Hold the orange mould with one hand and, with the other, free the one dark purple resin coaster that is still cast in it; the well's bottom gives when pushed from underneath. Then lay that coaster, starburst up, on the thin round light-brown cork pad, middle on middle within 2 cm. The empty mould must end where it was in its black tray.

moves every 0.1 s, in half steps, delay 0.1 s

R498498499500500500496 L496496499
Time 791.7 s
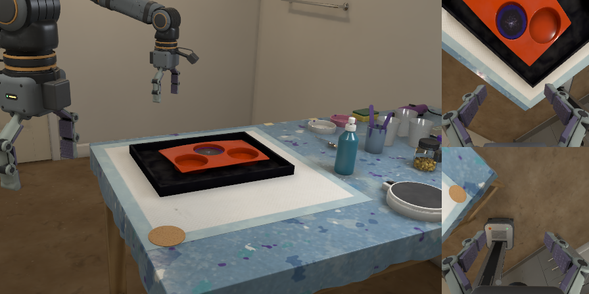C521 R437566393500600500465500406106e364536419 L462586573500600500465500406106e388505598

R501502509505498498500 L508496497501504498500
R510508523512496496489 L523494492501512498500
R518516541524492492500 L543492483501524498500
R527520558534490490490 L557492469501534498500
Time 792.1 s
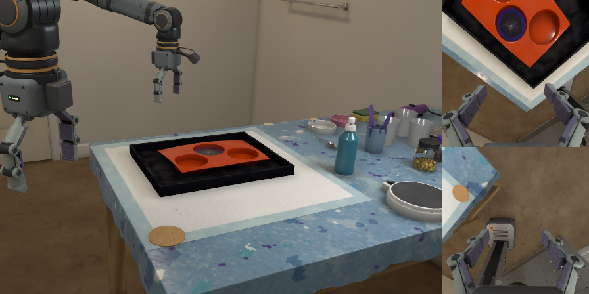C521 R438567396501600506467506406095e365536420 L465586572501600500460500409106e389510595

R530520570541490488500 L568490458501540498500
R531516574544492487490 L574488449500544500500
R529508578546494488500 L575486446502544501500
R528502577546494488490 L577486446502546501500
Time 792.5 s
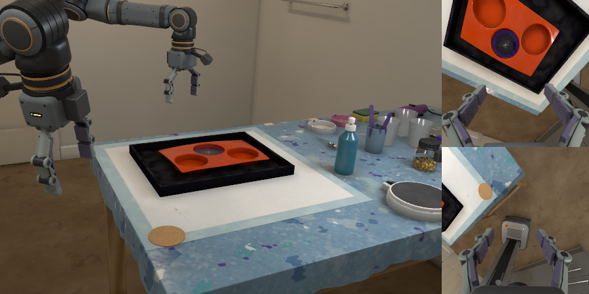C521 R443570407506596526472527408080e365535419 L476585566500600499441500419106e394520584

R526496577547496489500 L577488446503546499500
R523492573547498489491 L580488450501546498493
R522486571547500489500 L575488450501544498500
R519480566545500490496 L570486452501542498491
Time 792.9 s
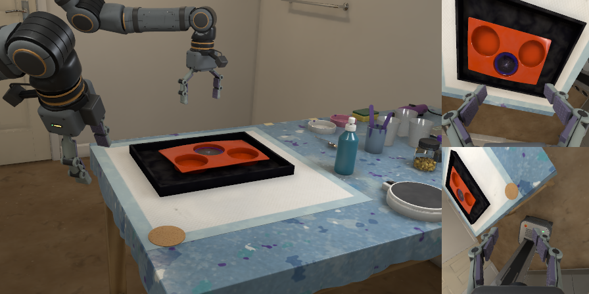C521 R448570420511585551477552418066e366535419 L490583557500600499422499438103e407525567

R517478556540502490500 L560486457501538498500
R511480543533502494500 L546486464501530498500
R506484528524502494500 L529490475501520498500
hold
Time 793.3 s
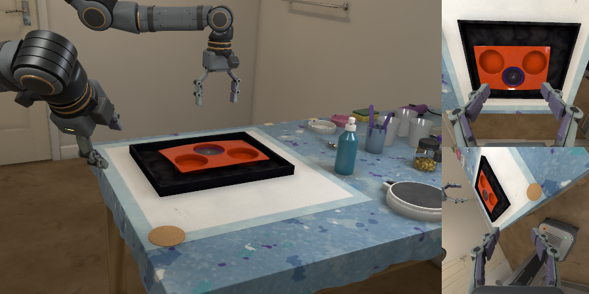C521 R451567429515571568479570432064e366535419 L500581550499600499410499456096e418522555

L502496494501504498500
hold
hold
hold
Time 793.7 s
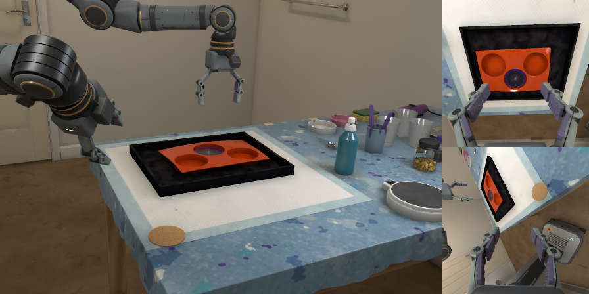C521 R451566430516569571480573434064e366535418 L501581549500600500409500459096e420521552

hold
L496496500
R496496499 L494494500
R494496498
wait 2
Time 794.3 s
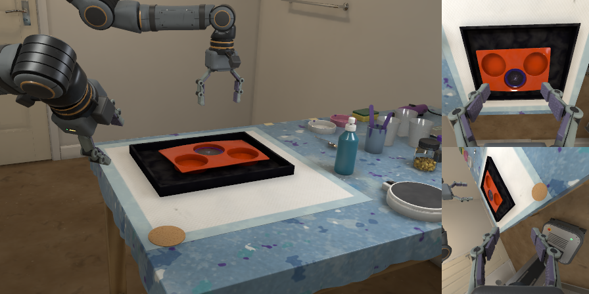C521 R451566430516569571480573434064e366535418 L501581549500600500409500459096e419521553

hold
hold
R498502499 L496502499
R498512499e505510498 L496512499e504514495
R498530499e505528498 L496528499e504530495
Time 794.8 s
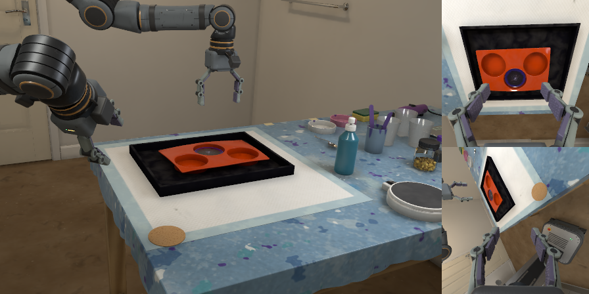C521 R451567430516569571480573434064e366535418 L501581549500600500409500459096e419521553

R496546499e505544498 L496546499e504546495
R498560499e504550500 L498560499e503552493
R498562499e504552500 L498562499e503552493
R496562499e504552500 L496558499e502552494
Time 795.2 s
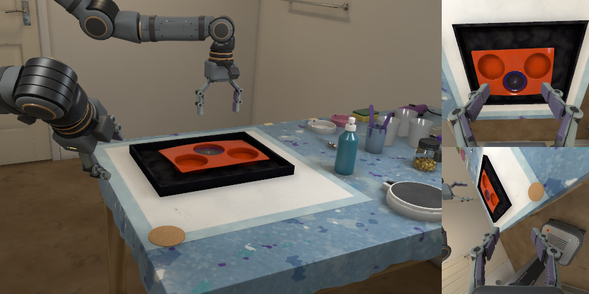C521 R451577430516569571480573434064e366544418 L501591549500600500409500459096e419530552

R496554499e505550498 L496550499e501552496
R496550499e505550498 L496548500e503552497
R496548499e505550498 L496548500e503552497
R496548499e505550498 L497548501e503550497
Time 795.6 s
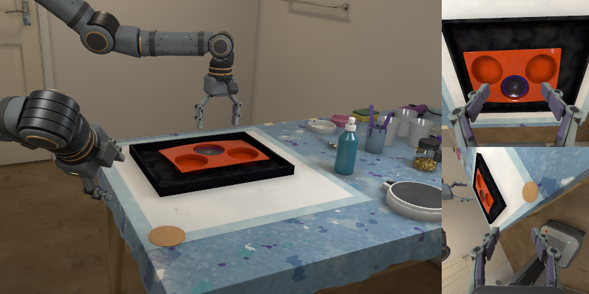C521 R451585430516569571480573434064e366551418 L501599549500600500409500459096e419537552

R496550500e504550500 L498548499e504550495
R497550501e504550500 L498548499e504550495
R498542499e505550498 L496540499e503550497
R498526499e507538498 L496526499e503540499
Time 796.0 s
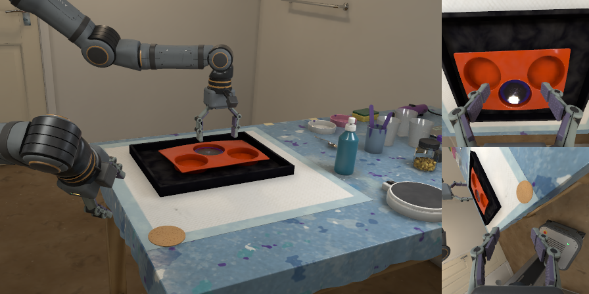C521 R451594430516569571480573434064e366560418 L501608549500600500409500459096e419546552

hold
hold
hold
hold
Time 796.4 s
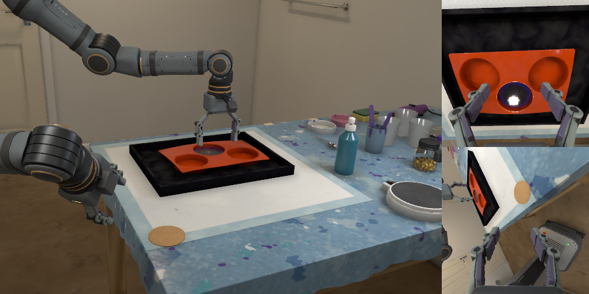C521 R451596430516569571480573434064e366565418 L501611549500600500409500459096e419551553

hold
L500516500
L502532501
L502550501
L500554500
